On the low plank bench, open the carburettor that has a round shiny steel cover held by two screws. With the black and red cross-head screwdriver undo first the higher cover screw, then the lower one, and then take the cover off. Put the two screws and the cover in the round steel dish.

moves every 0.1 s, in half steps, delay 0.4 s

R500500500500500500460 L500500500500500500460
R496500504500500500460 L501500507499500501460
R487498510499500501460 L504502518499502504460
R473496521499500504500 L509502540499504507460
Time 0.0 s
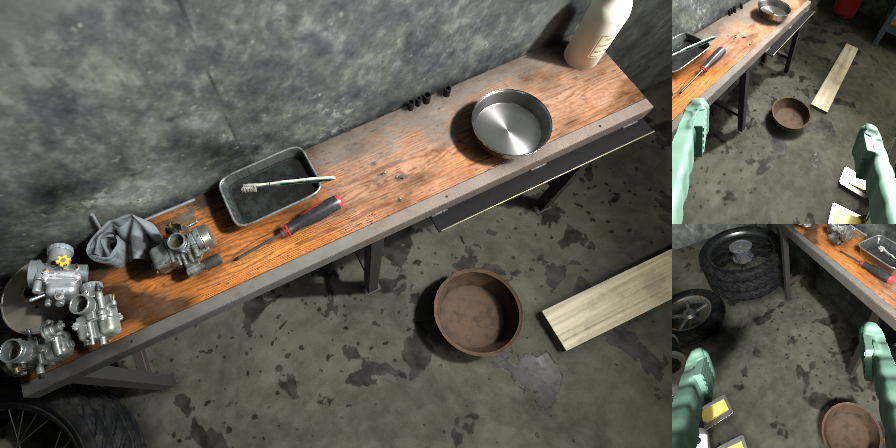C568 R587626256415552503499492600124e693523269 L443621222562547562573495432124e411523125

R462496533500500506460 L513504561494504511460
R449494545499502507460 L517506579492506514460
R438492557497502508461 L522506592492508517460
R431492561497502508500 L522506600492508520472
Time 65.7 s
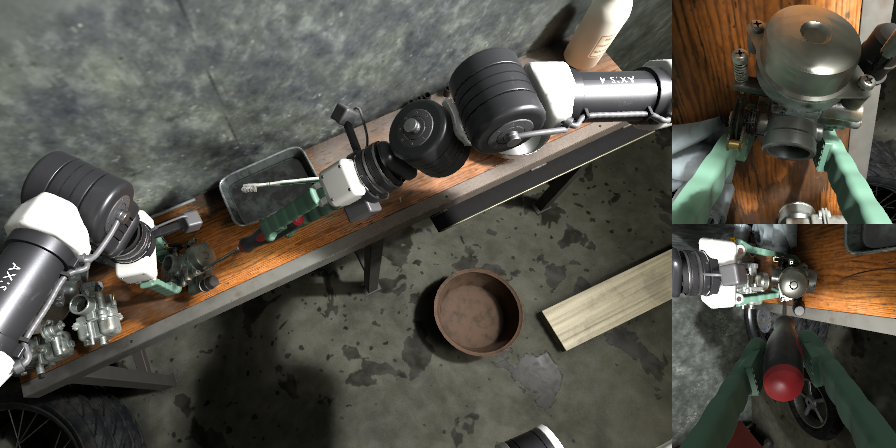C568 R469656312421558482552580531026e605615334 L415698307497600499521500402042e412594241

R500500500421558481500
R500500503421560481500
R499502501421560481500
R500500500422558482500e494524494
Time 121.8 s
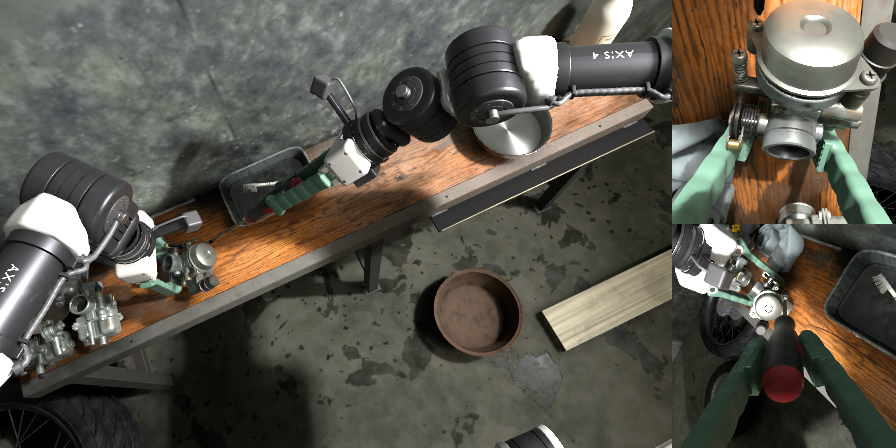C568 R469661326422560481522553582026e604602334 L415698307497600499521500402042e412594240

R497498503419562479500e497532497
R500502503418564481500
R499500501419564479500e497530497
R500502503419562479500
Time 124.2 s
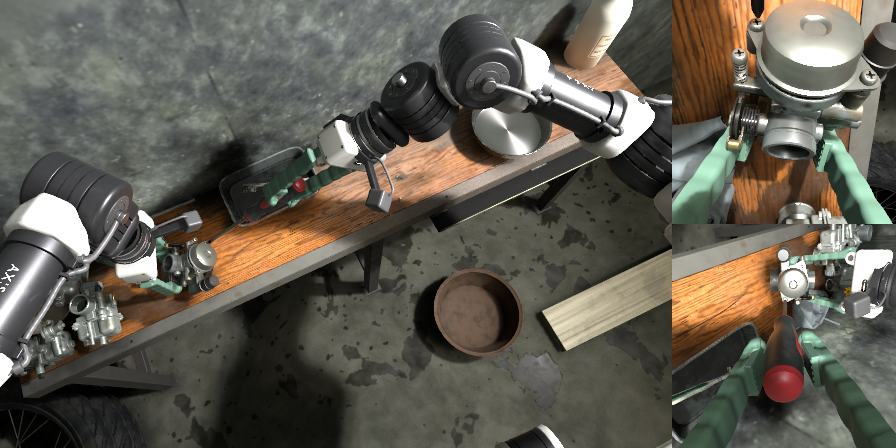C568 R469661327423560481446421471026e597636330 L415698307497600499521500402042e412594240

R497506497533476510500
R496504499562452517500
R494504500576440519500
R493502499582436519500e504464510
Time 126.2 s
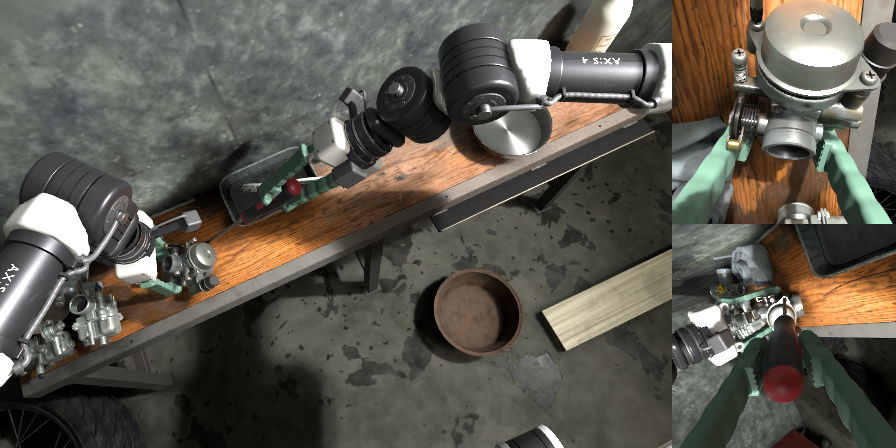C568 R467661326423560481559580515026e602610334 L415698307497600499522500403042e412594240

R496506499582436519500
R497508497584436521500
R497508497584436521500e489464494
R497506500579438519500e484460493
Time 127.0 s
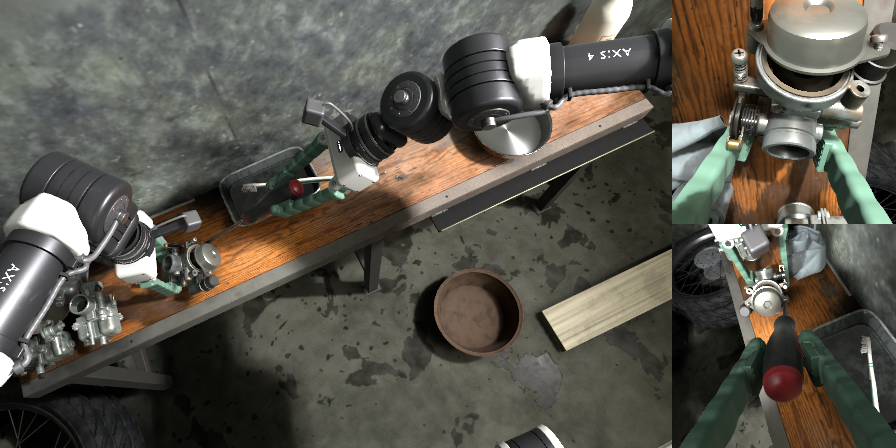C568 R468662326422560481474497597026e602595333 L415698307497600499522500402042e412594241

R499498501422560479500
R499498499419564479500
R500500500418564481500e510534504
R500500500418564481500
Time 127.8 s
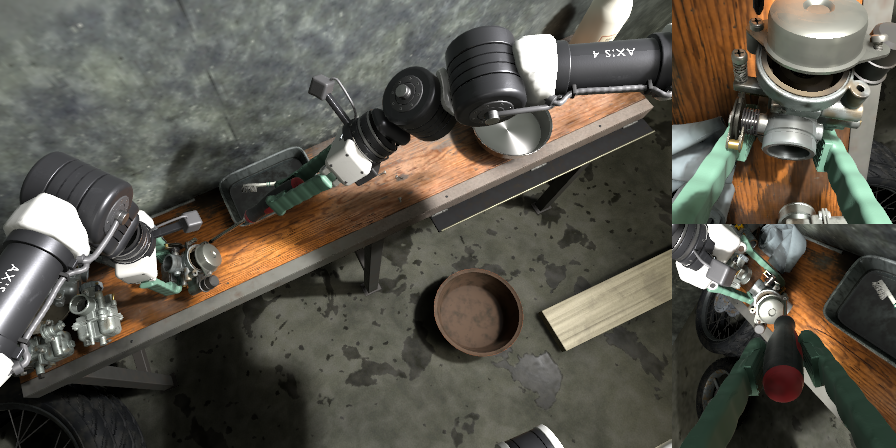C568 R469661326422560481518550585026e604600334 L415698307497600499521500402042e412594240

R499498501419564479500
R500500503418564481500e499532499
R499502504418562481500
R497500503419562479500
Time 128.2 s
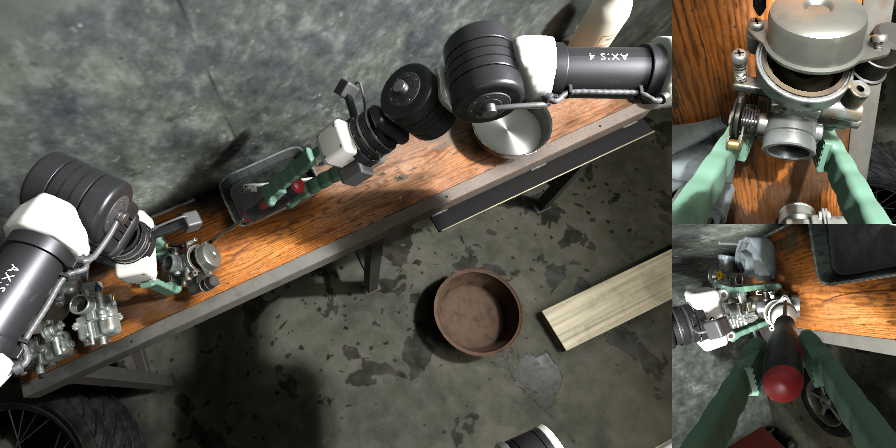C568 R469660326423560481558580515026e604607335 L415698307497600499521500402042e412594240

R500502500419564479500
R501500501419564479500e494530497
R501502504418562481500
R500502503418562481500
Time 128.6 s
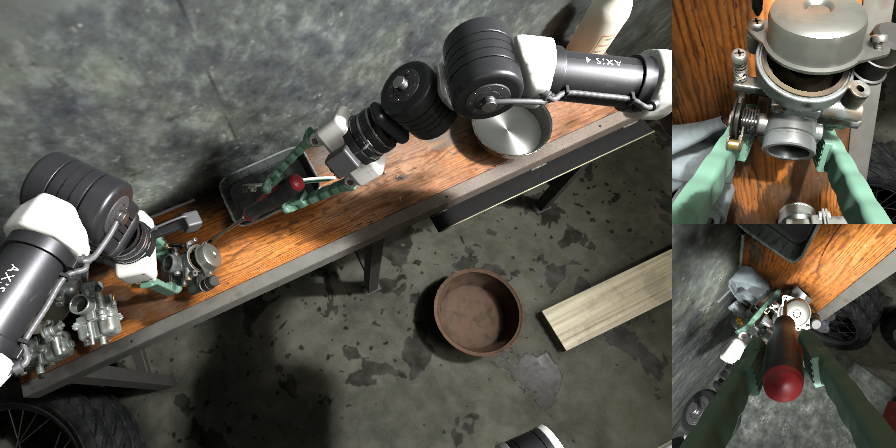C568 R468660327422560481558556440026e604615334 L415698307497600500521500402042e412594240

R500500500419564479500
R500500500419564479500e491524494
R499502501419562479500
R500502503421560481500
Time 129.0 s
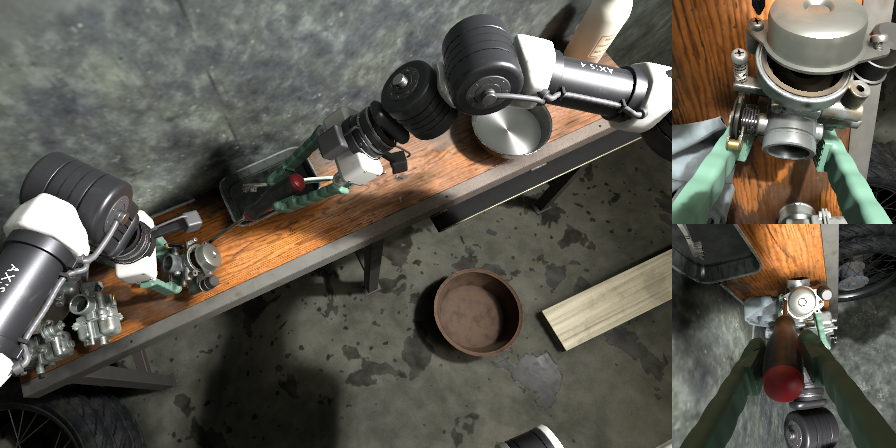C568 R469661327422560481528506404026e602622333 L415698307497600499521500402042e412594240

R501504501422560482500
R500502497424560481500
R501502499446542486500
R501502501477516494500
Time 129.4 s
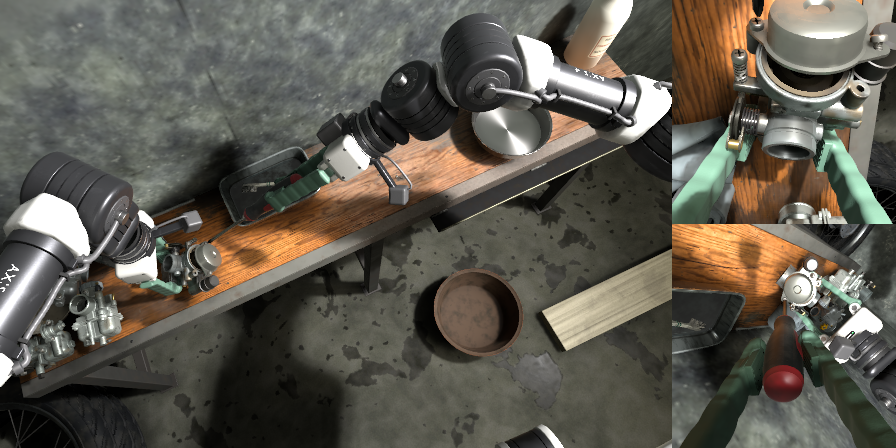C568 R469661327423560481473442423026e600629332 L415698307497600499521500402042e412594240

R500502503
R499498501500500500500
hold
R500500500
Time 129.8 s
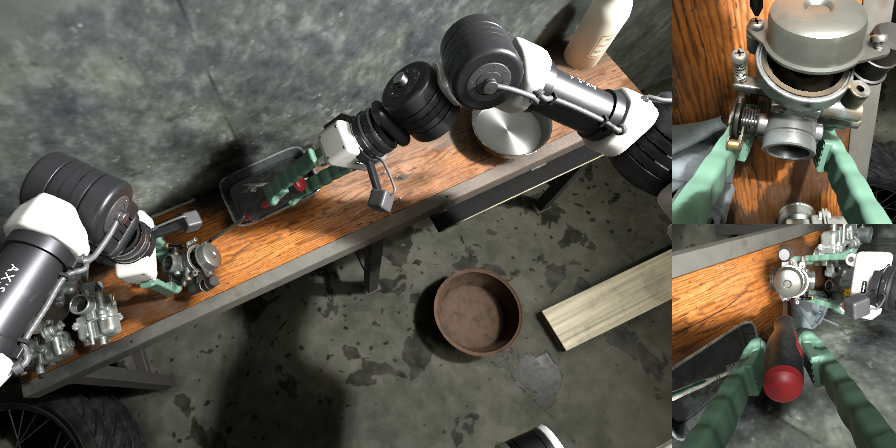C568 R469661327422560481446421471026e598635330 L415698307497600499521500402042e412594240

R503498500e504490504
R501490501500500497500 L503506500499500499500
R501484501501500496500 L503508500500500494500
R496478499503500492500 L500508500503500492500
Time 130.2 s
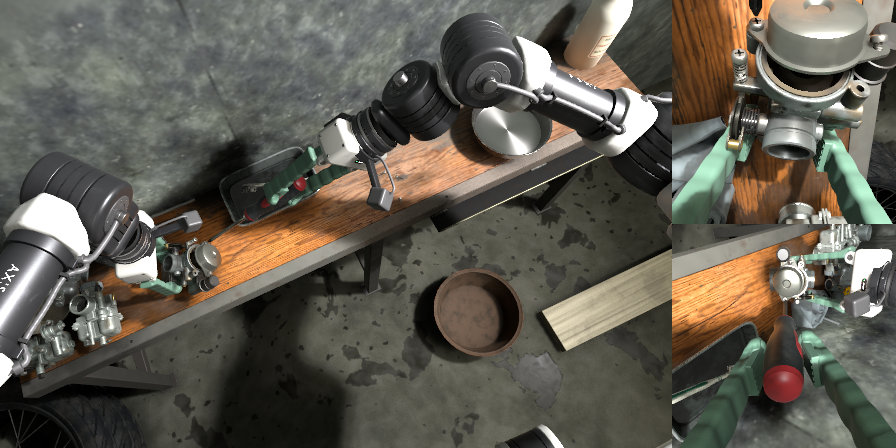C568 R469661327423560481446421471026e598635330 L415698307497600499521500402042e412594240

R489474497503500489500 L500508500503500489500
R483474497501500487500 L500508500503500486500
R479474496503500486500 L500508500503500486500
R476472496504500484500 L500508500504498484500
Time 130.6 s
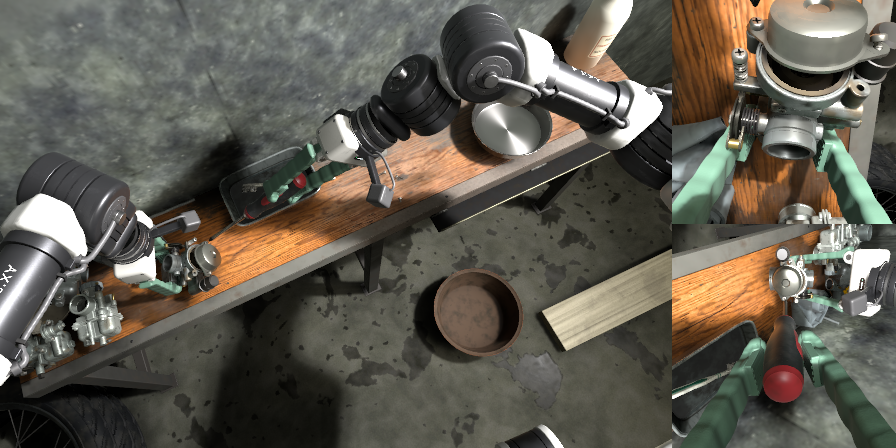C568 R469659327424562481444422471026e597632331 L415698307498600500521500402042e411594240

R475472494504500484500 L501508499503498483500
R472474492504502484500e438430483 L500508500504500482500
R469474489506502483500e440418478 L500508500504500482500
R467474493504500484500e440412472 L501508499503500483500
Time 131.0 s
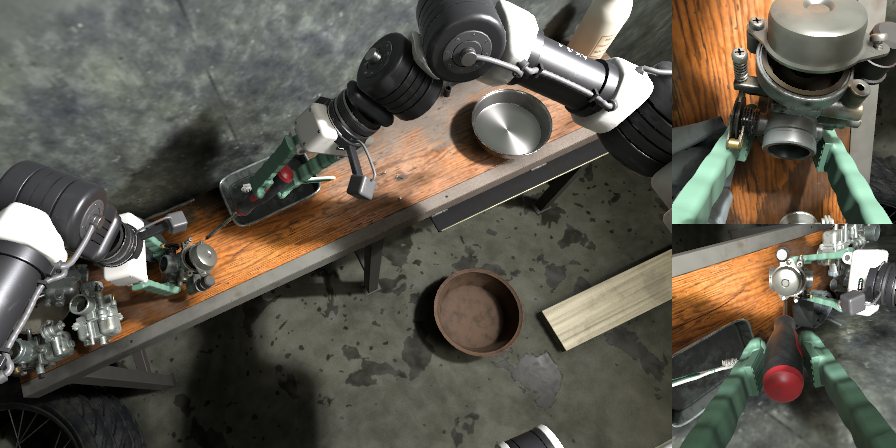C568 R465653326431570482437429469026e589622331 L415698307508600502521500402042e409595237

R470478496504500484500e442418465 L501508499504500484500
R472480497503500486500e440432458 L501508501503500486500
R475486497503500489500 L500508500503498486500
R477488494504502490500 L501508501503498489500
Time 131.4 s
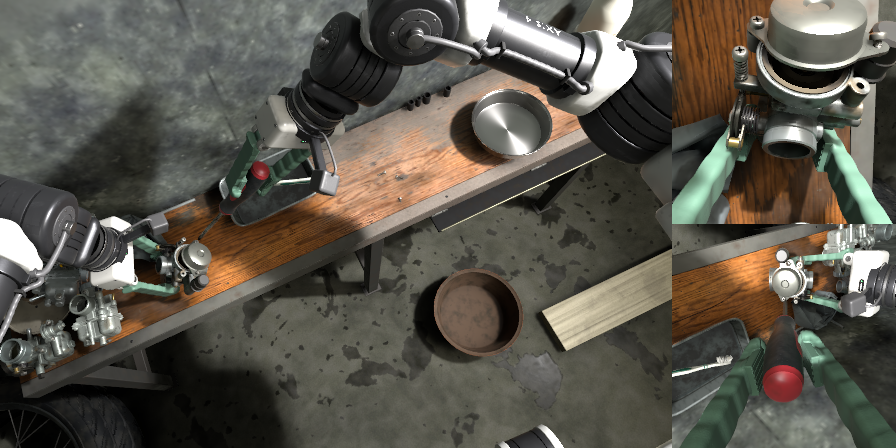C568 R459647324440578485428439468026e576606327 L415698307521598504521500402042e406598235

R482492496503502492500 L501508499501500490500
R489494497
R494498500501500499500
L503508500
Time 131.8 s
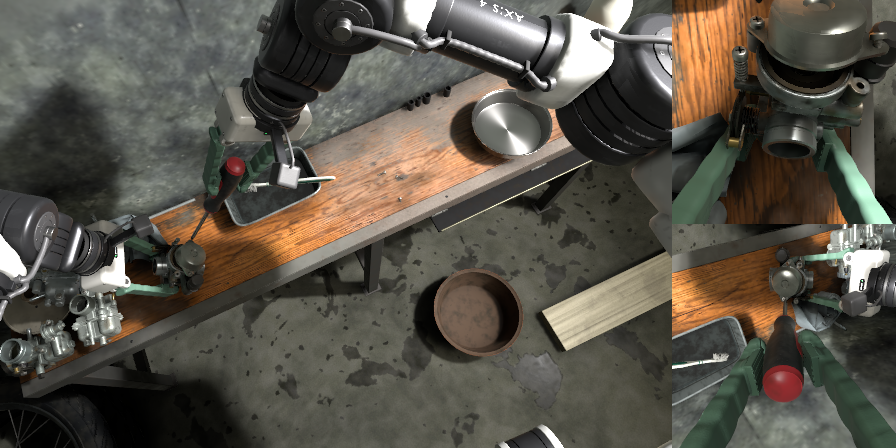C568 R453643324448584486422447466026e563592318 L415699307531595507522500402042e405600233

hold
L501508499500500497500
R500500500
hold
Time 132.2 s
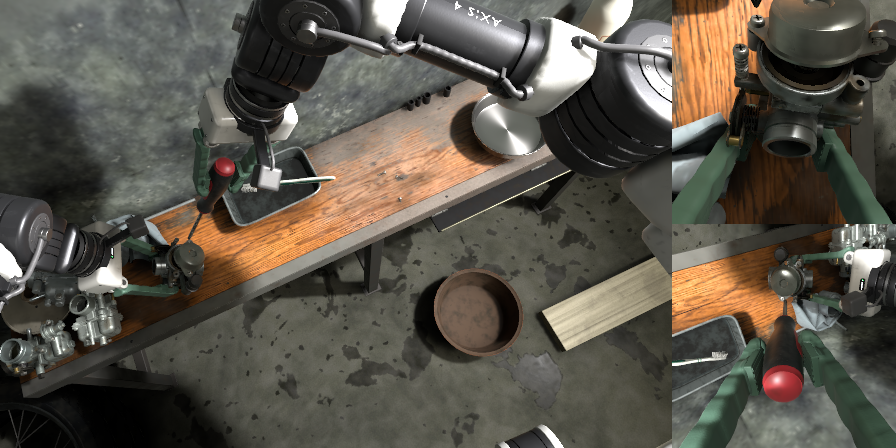C568 R451642323451586488420450466026e557587313 L415699307533594507521500402042e404601233

R501504501499500501500
R510512504497500506500
R514516506497500508500
R511518506497498508500
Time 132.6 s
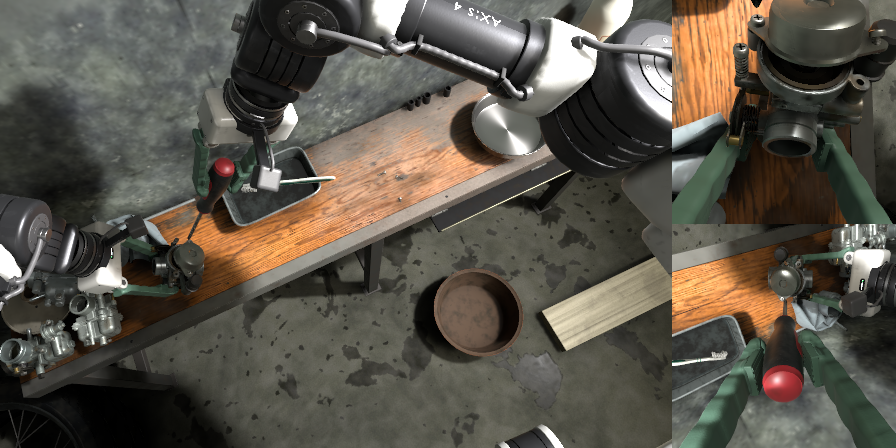C568 R451642323451586488421450466026e557587313 L415699307534594507521500402042e404601233

L501508499
R500506500499500501500
hold
hold
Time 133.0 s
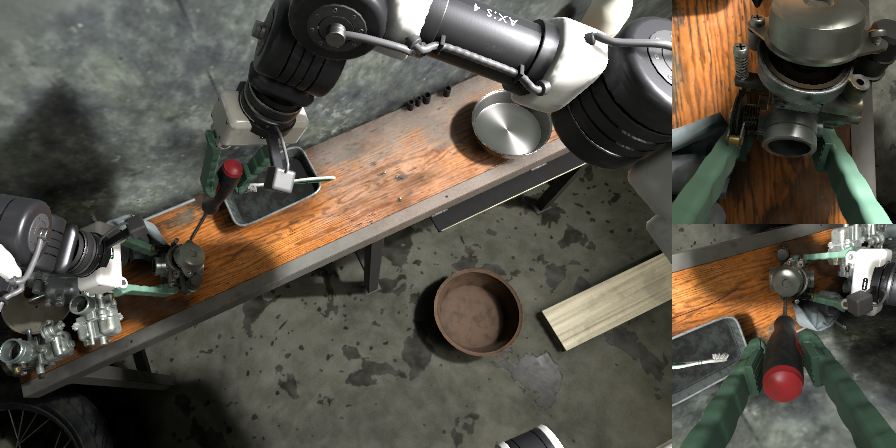C568 R453644324447584486423446467026e561592317 L415699307534594507521500402042e404601233

hold
hold
hold
hold
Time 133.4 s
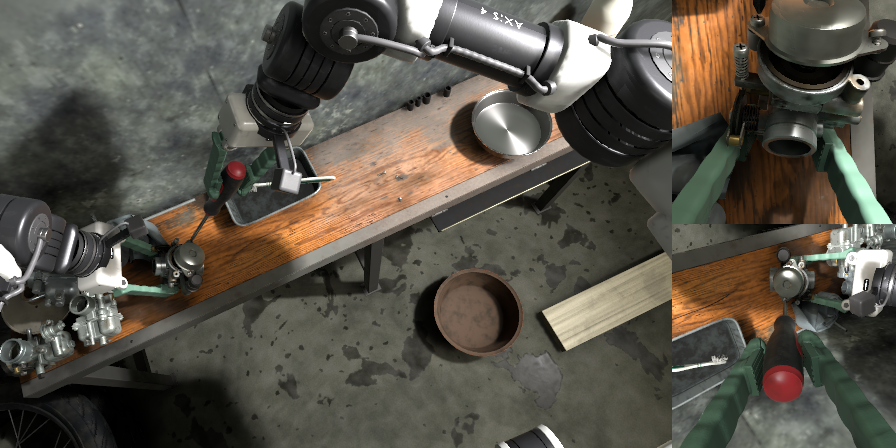C568 R453645324446583486424445467026e564594319 L415699307534594507521500402042e404601233

hold
R499502501
R496504501
R496506501
R497506500
R496506499
R496508499504494501500
R494506500524464507500
R492504500545430511500
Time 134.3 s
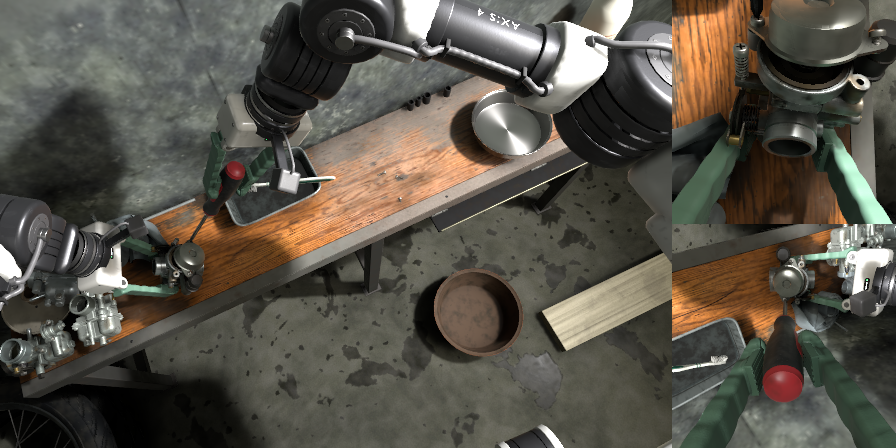C568 R453646324446583486424445467026e563595319 L415699307534594507521500402042e404601233

R494506500555416515500e503472500
R492504497558412515500
R494506497558412515500
R493506496558412515500 L501508499
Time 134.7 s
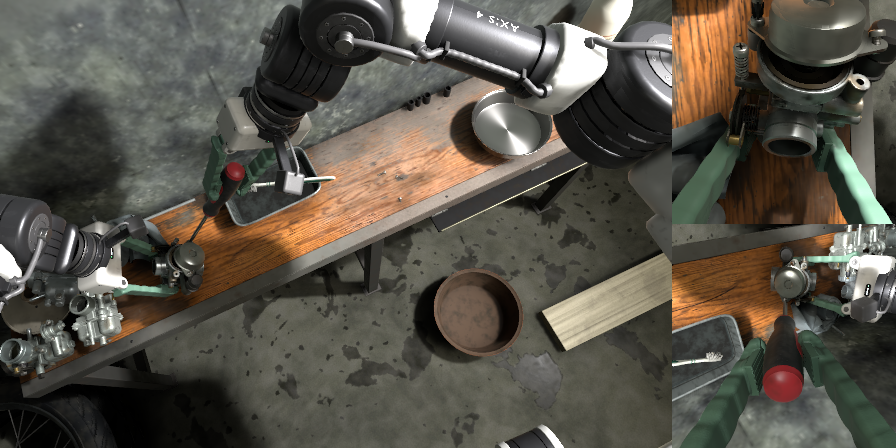C568 R452647324446583486426445461026e563594319 L415699307534594507521500402042e404601233

R496508499557412517500
R496508499557412517500e507470496 L501508501
R494506497558412515500e506466491 Le496506499
R494504494559412514500 Le492510497
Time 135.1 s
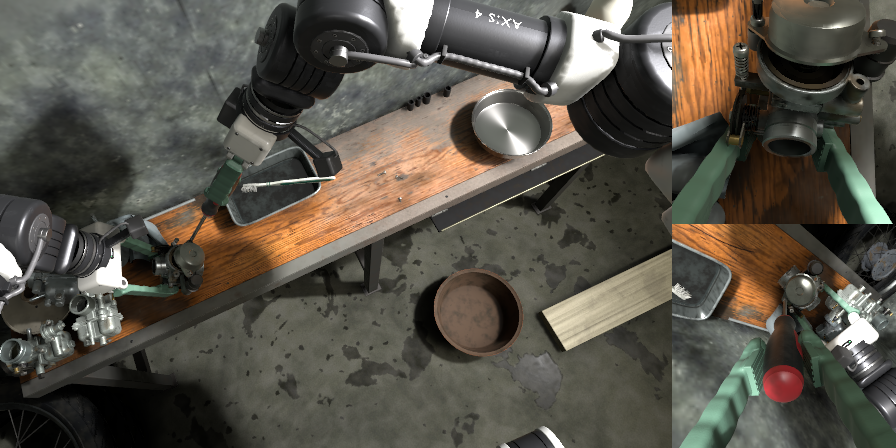C568 R452646324446583486482472406026e564588318 L415699307534594507522500402042e405601233

R496506496558412515500 Le489512494
R496508496558412515500 L503508500e487512493
R497508497558412515500e506472489 Le489512494
R496508496558412515500e504464484
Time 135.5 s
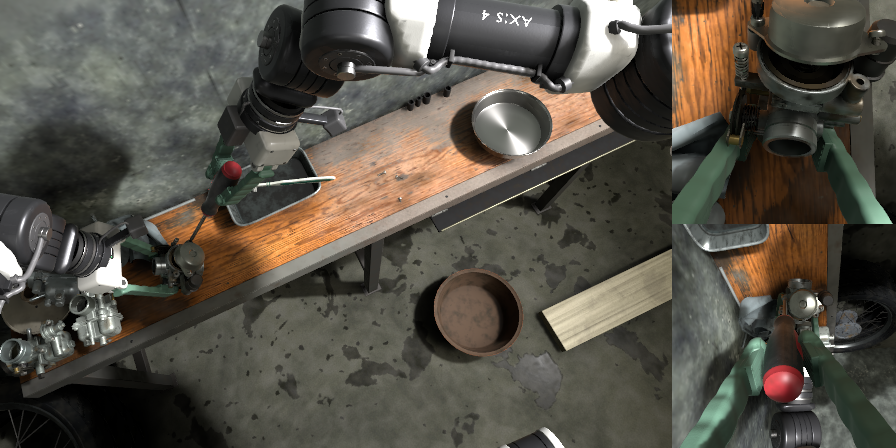C568 R452646324446583485547515413026e566581317 L415699307534594507522500402042e406600233

R499508496558414515500e503468486
R497508497558414515500e499470484
R496508499558412515500
R497508497558414515500
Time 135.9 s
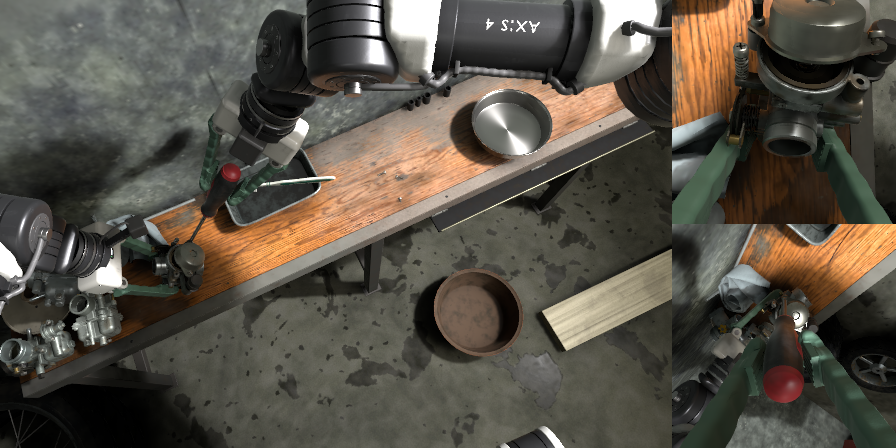C568 R452646323446583485583549473026e567575316 L415699307533594507522500402042e405601233

R497508497554420514500
R499510501548426514500e496496496
R499508499547430513500e497502500
R497508500547430513500e499504501
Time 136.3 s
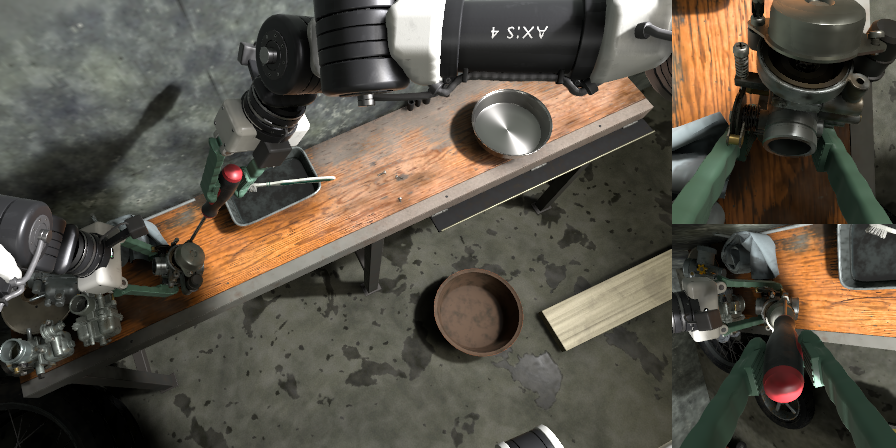C568 R452646323446583485573555541026e568568313 L415699307534594507522500402042e404601233

R494508500545430511500e494506500
R494508500545430511500e497504500
R499510501545430514500e500500500
R499504501535446510500e503494497
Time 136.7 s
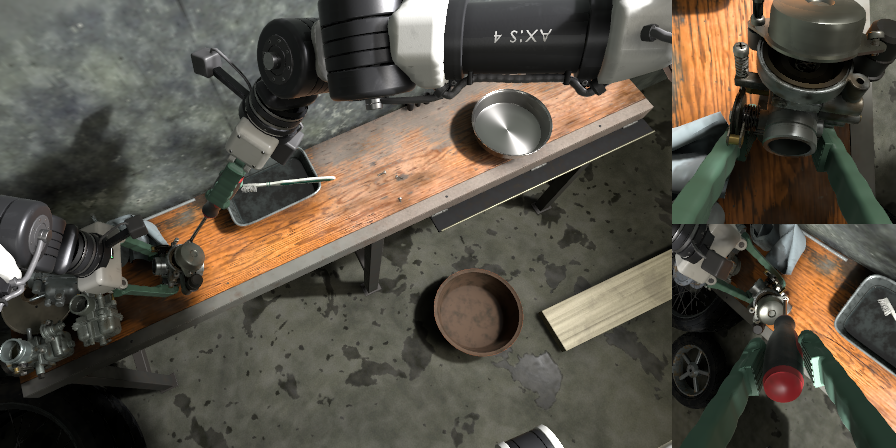C568 R452646323446583486521530593026e568565311 L415699307534594507522500402042e404601233

R504496501517474506500
R504492501492514497500
R503492503465554490500e506508508
R500498500449578486500e500518511
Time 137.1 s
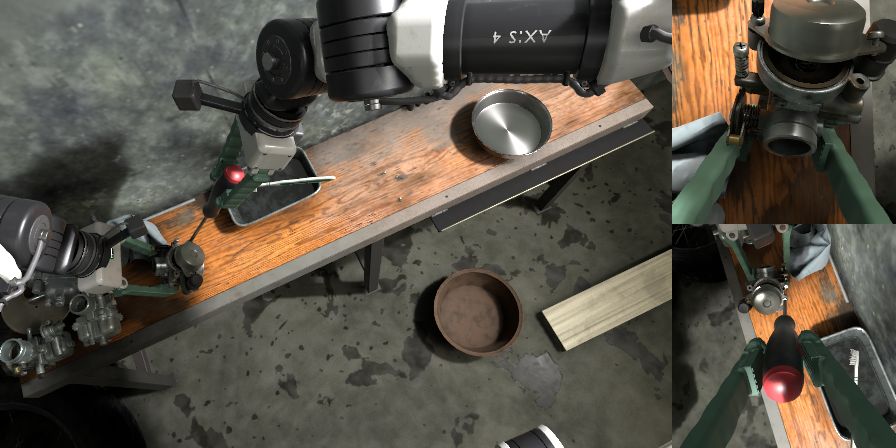C568 R453646323446583486475500597026e568565311 L415699307534594507522500402042e404601233

R496498499445586485500
R497498497445588485500
R497498500443588483500
R500500506442586485500
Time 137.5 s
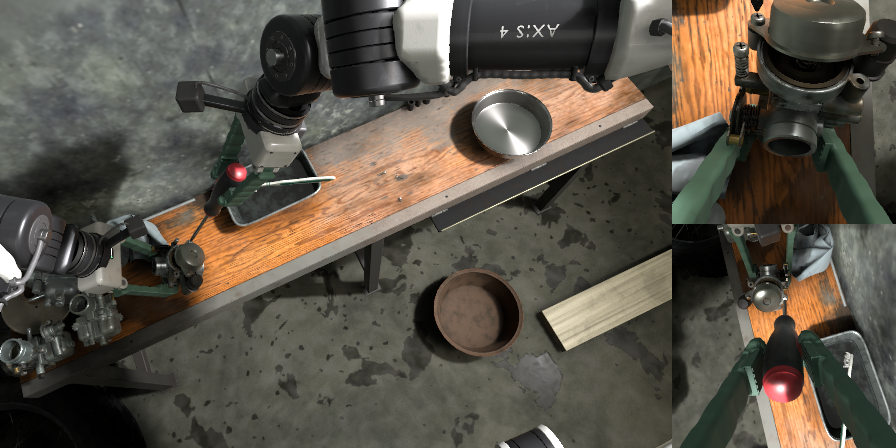C568 R453645323446583486469496595026e569565312 L415699307534594507521500402042e404601233

R500502503443586486500
R497500500445588485500
R496498501443586483500
R496498501443586483500e487524501
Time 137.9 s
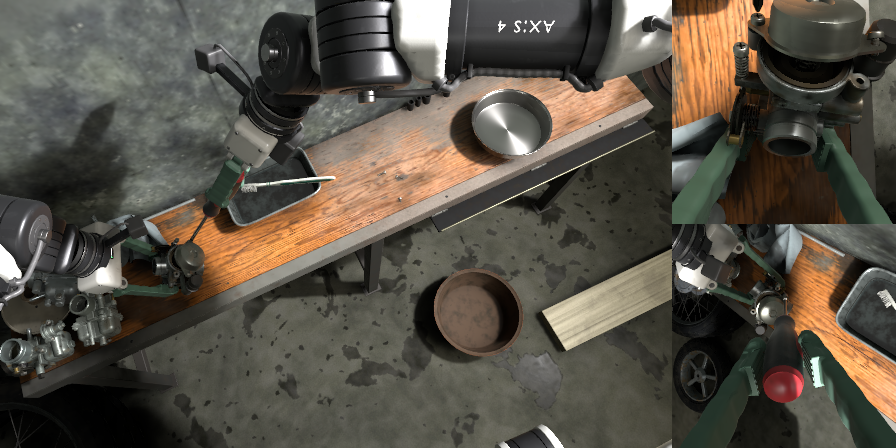C568 R453645323446583486541540582026e569571315 L415699307534594507521500402042e404601233

R499502501445586485500
R500500503445586485500
R497500503443588483500
R497500503443588483500
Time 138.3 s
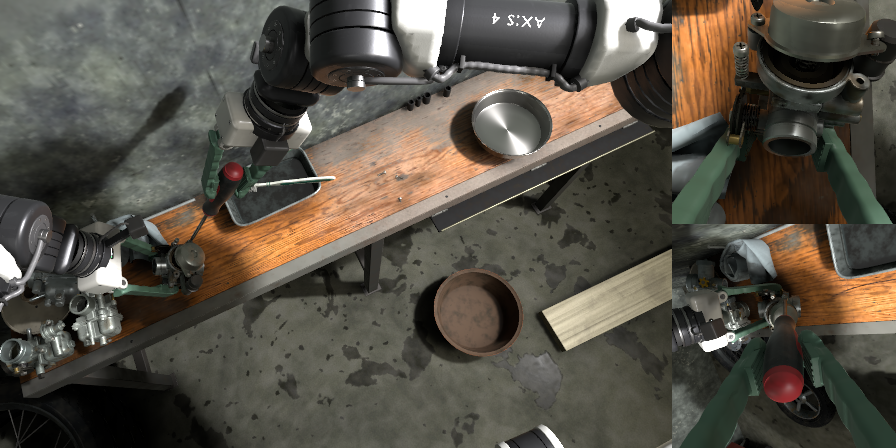C568 R453645323446583486581556517026e568579318 L415699307534594507521500402042e404601233

R499502501445586485500e493522501
R501502501445586485500
R501502504442588485500
R500502503442588485500
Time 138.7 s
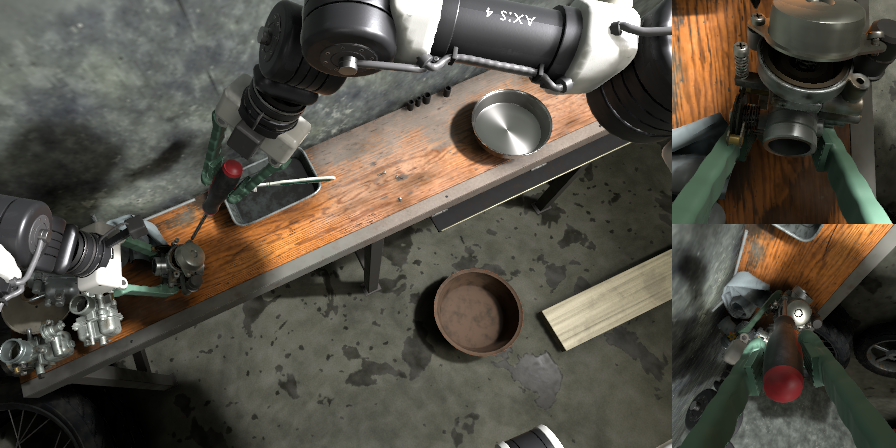C568 R452645324446583486573537442026e566585318 L415699307534594507521500402042e404601233

R501502501445586485500
R501502501445584485500
R501502501445584485500
R501502501445584485500
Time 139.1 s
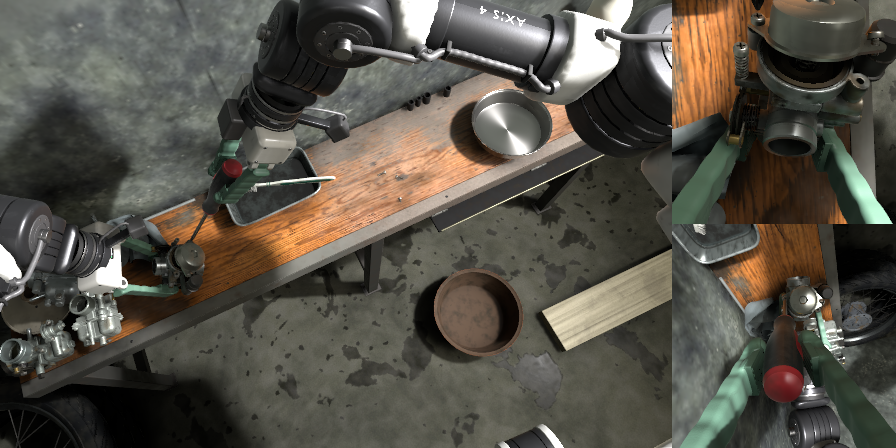C568 R452645324446583486520496402026e564590319 L415699307534594507521500402042e404601233

R500502497448584485500e497516497
R501500499456570487500
R501500499476538493500
hold
